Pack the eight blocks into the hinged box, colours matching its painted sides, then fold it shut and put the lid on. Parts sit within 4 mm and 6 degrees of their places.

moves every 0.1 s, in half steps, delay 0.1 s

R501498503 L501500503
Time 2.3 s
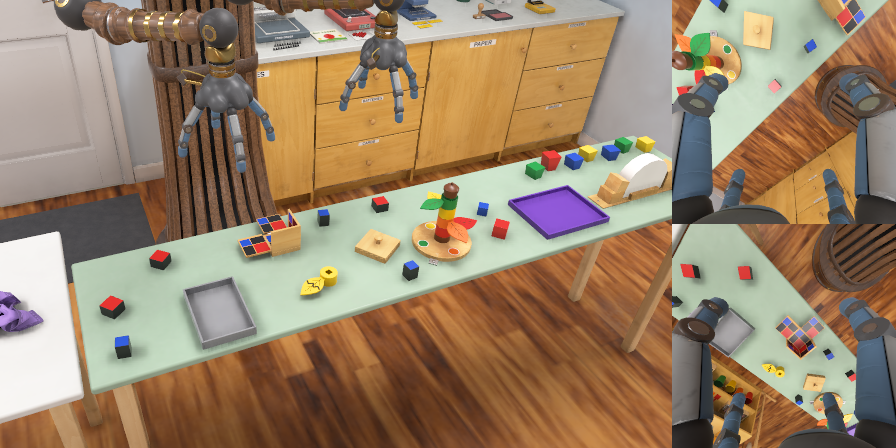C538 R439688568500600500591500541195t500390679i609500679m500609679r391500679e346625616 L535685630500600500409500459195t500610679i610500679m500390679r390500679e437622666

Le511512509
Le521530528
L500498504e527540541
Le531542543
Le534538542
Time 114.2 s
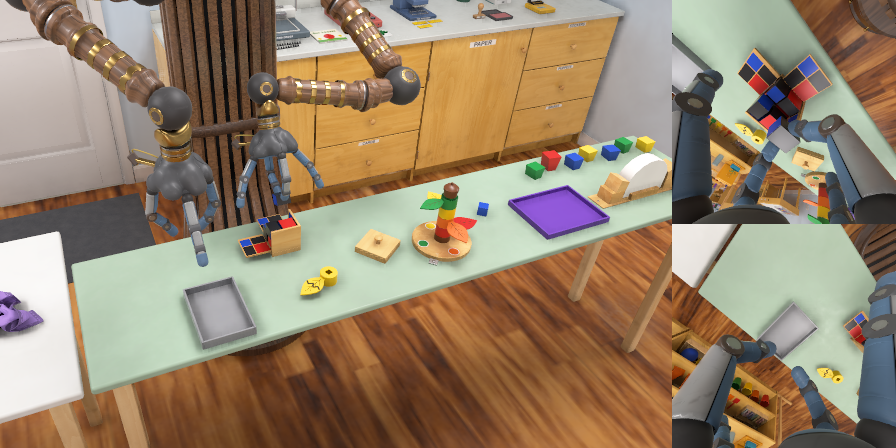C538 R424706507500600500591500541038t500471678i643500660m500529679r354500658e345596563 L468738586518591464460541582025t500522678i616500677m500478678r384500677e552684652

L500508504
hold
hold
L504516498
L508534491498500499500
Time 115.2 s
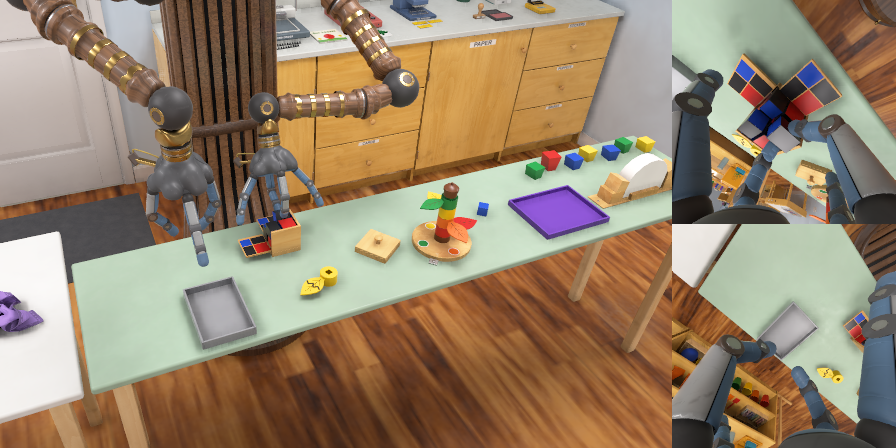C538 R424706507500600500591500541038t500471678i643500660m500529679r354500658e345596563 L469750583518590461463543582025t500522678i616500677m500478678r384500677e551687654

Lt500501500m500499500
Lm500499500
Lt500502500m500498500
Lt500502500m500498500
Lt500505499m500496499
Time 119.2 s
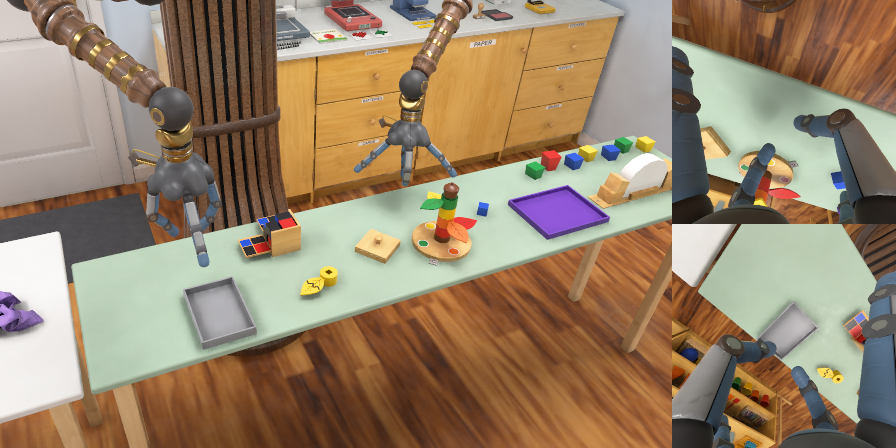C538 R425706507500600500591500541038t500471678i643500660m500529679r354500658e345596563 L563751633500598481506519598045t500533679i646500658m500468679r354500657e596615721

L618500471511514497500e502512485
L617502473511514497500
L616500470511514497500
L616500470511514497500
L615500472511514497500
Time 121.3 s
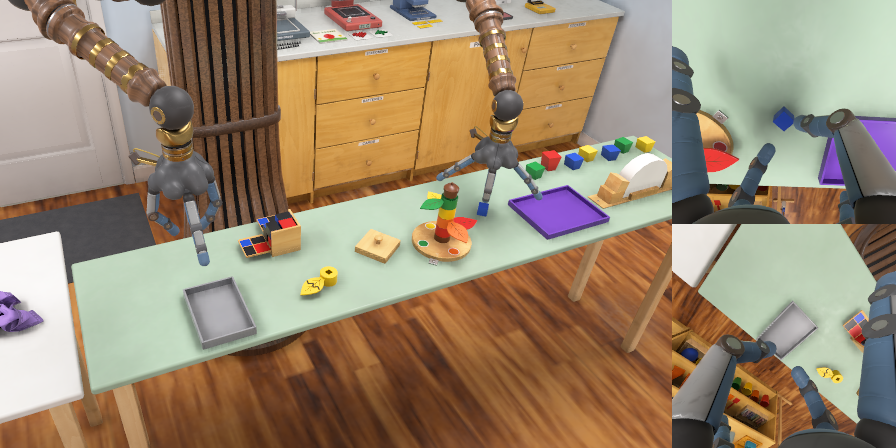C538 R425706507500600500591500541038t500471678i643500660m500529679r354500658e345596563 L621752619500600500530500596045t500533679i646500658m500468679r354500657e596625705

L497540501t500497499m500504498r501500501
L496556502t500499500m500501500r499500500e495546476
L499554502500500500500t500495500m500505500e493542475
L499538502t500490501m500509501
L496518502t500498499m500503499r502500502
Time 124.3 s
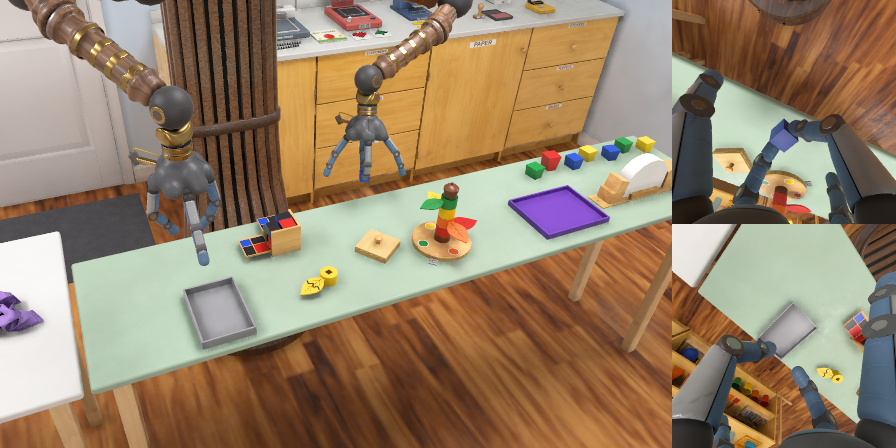C538 R425706507500600500591500541038t500471678i643500660m500529679r354500658e345596563 L526750638502597477492523597025t500522678i616500677m500477678r384500676e595643724

L392486447491486499500e471584391
L399486430492486498500
L407486421492488498500
L410486420492488498500e441568378
L410486420490486497500e436558380
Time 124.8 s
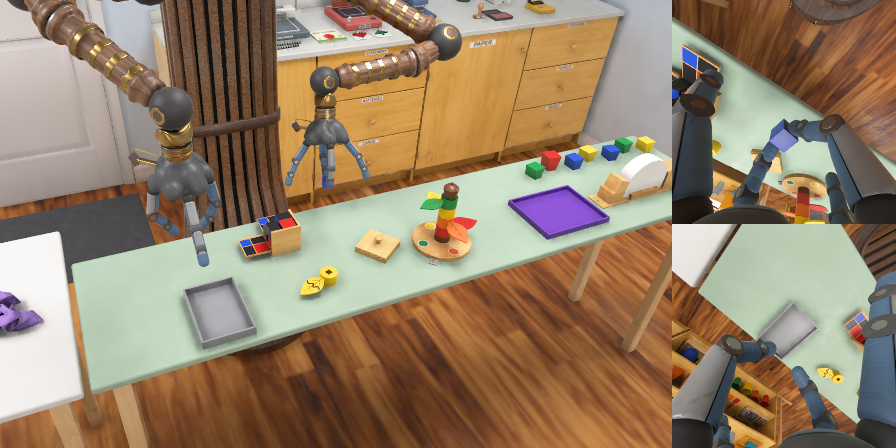C538 R424706507500600500591500541038t500471678i643500660m500529679r354500658e345596563 L499746619507595471480530593025t500522678i616500677m500477678r384500676e585666694

L411486418489488498500e425550385
L411486418489488498500e419546393
L413486419490488497500e412538396
L413486419490488497500e409528401
L414484420489488498500e409518410
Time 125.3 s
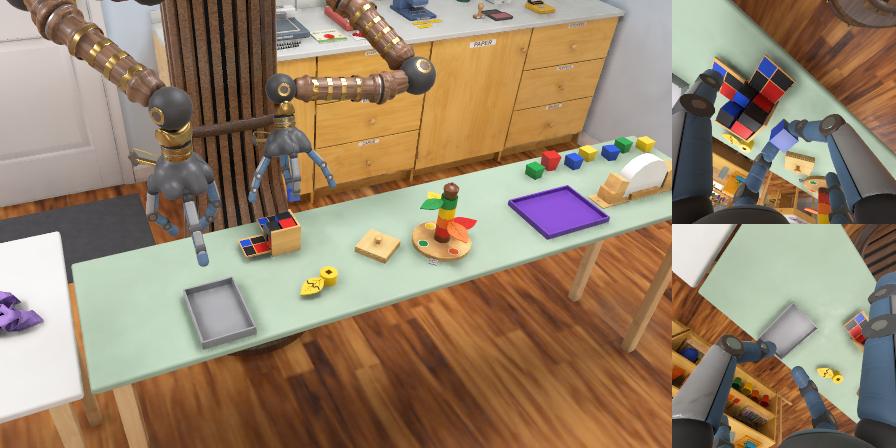C538 R424706507500600500591500541038t500471678i643500660m500529679r354500658e345596563 L474743596514593466469537588025t500522678i616500677m500477678r384500676e563680662

L426486432491488499500e422510427
L445490447493492500500e440504447
L468492468493496500500e466500471
hold
L502498501
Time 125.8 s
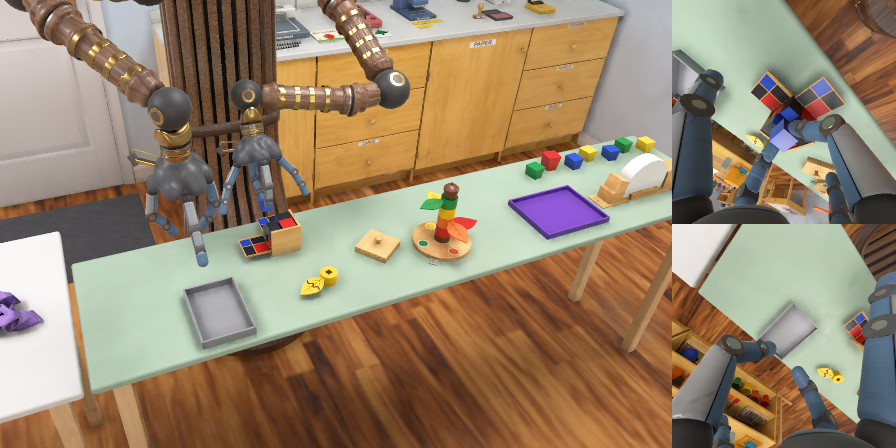C538 R424706507500600500591500541038t500471678i643500660m500529679r354500658e345596563 L458740581518591462462542583025t500522678i616500677m500477678r384500676e544683644

hold
hold
hold
hold
L503498502
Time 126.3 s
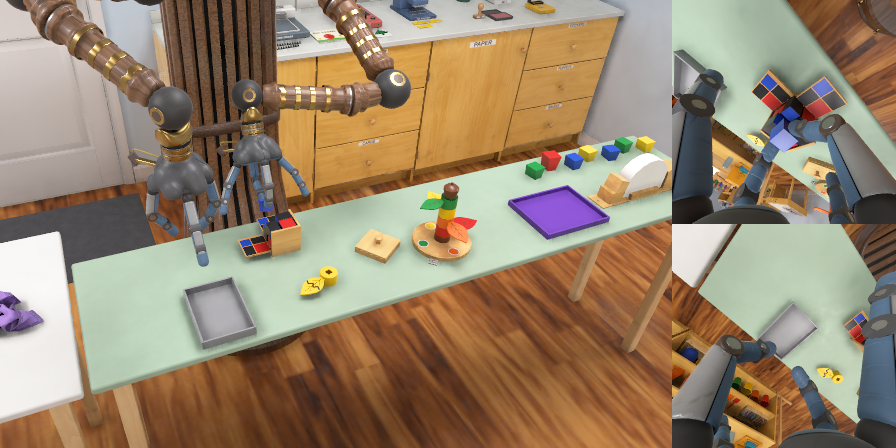C538 R424706507500600500591500541038t500471678i643500660m500529679r354500658e345596563 L458740581517591461462542582025t500522678i616500677m500477678r384500676e544683644

hold
hold
hold
hold
L504518500
L508536498
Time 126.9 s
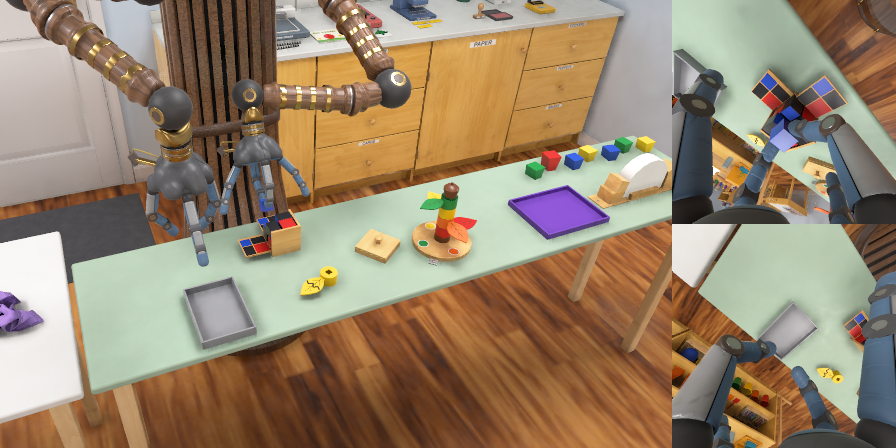C538 R424706507500600500591500541038t500471678i643500660m500529679r354500658e345596563 L459740581517591461462542582025t500522678i616500677m500477678r384500676e544683644

L509542496498502499500
L508538493e503506506
L506528497
L505516499t500495498m500508496
Lt500498499m500503499
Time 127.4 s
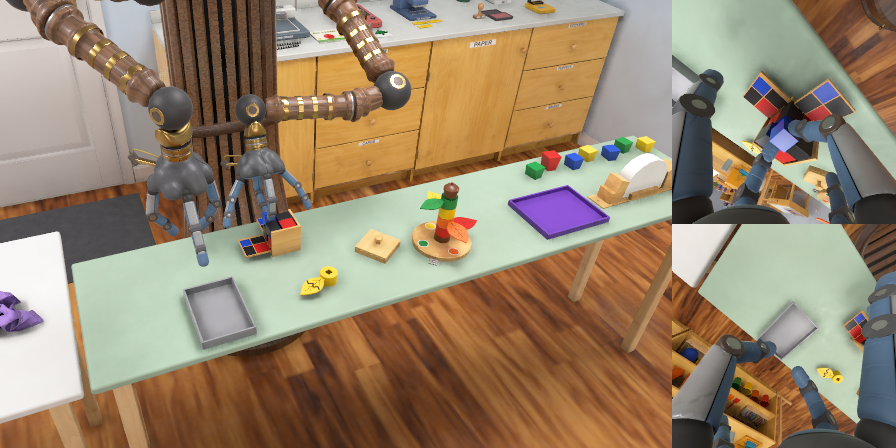C538 R424706507500600500591500541038t500471678i643500660m500529679r354500658e345596563 L461750579518590461463543582025t500522678i616500677m500477678r384500676e545685647

L501502503t500501500m500499500
Lm500498500
Lt500502500m500498500
Lt500502500m500497500
L501498503t500504499m500496500
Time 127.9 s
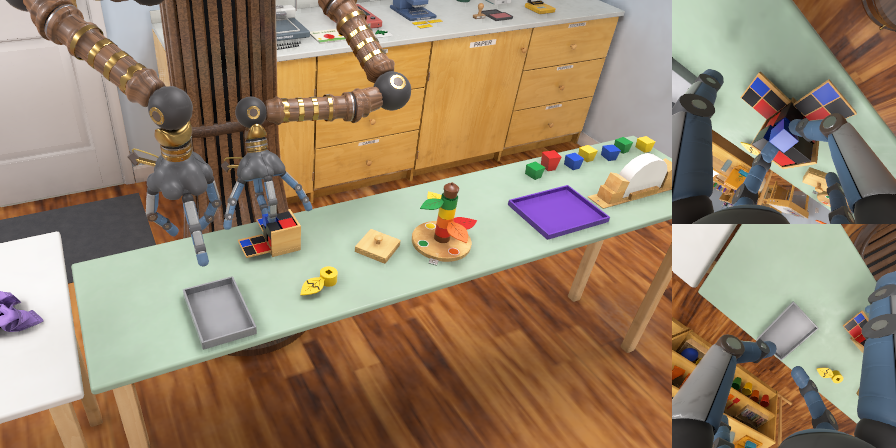C538 R424706507500600500591500541038t500471678i643500660m500529679r354500658e345596563 L461751579518590461463543582028t500524678i616500677m500476678r384500676e545686647

Lt500503500m500495501
hold
hold
Lm500497501
L502498501t500499500
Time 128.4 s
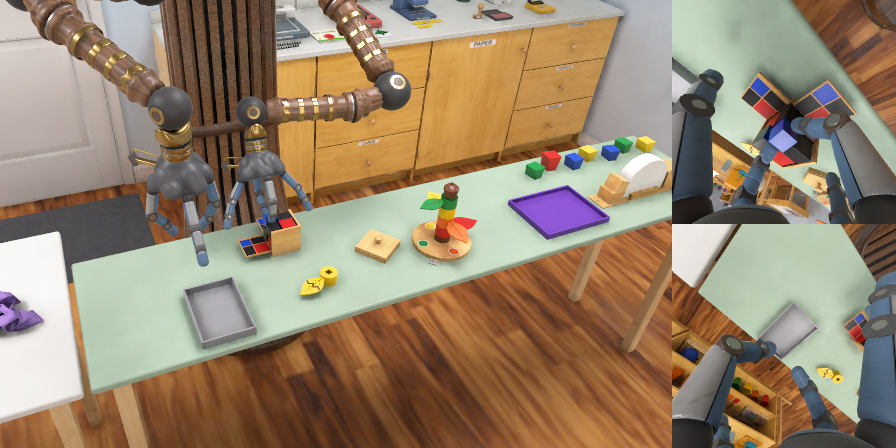C538 R424706507500600500591500541038t500471678i643500660m500529679r354500658e345596563 L461751580518590461463543582035t500528678i616500677m500473678r384500676e545686647

L502496501
L501492503m500497501
L502490501498500499500
L505496496487500495500i502500499m500499500r498500499
L506504490476498489500t500501500i516500491m500501500r486500493
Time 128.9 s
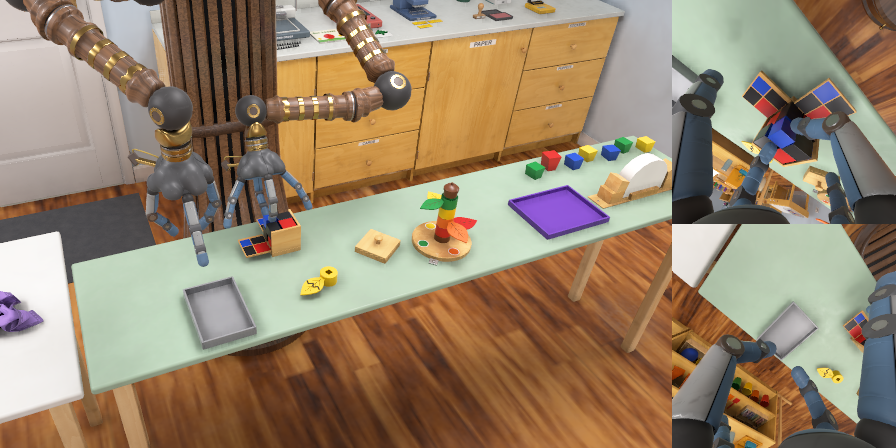C538 R424706507500600500591500541038t500471678i643500660m500529679r354500658e345596563 L461750579518590460464544582037t500527678i616500677m500471678r384500676e545686647

L504504493482498492500t500502500i521500487m500501500r480500488e494498494
Li522500486r483500490
Li516500489r485500490
Li510500492r490500493
Li505500495m500499500r492500493
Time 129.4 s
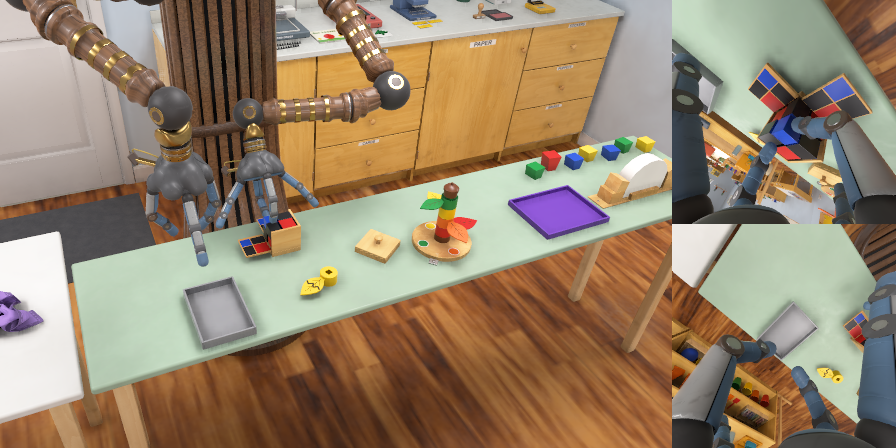C538 R424706507500600500591500541038t500471678i643500660m500529679r354500658e345596563 L462750577523584450465555576038t500529678i640500663m500471678r363500665e544685646

Li503500497
L497496517498504499500t500496501m500504501r496500497
L491490543497512498500
L488492576492524498500t500496500m500505500e533490519
L487504603486538496500t500497499m500505498r501500501e549478526
